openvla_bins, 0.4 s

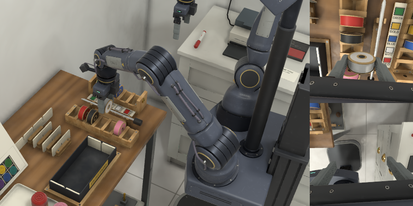R 102 -287 1970, -7 73 68, 38 -61 70, 110. L -178 6 1886, -8 73 68, 45 -59 68, 57. Base. Camera 1407, 7 -73 -68

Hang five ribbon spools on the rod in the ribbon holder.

128 128 128 128 128 128 255 164 83 178 128 128 128 121 128 128 128
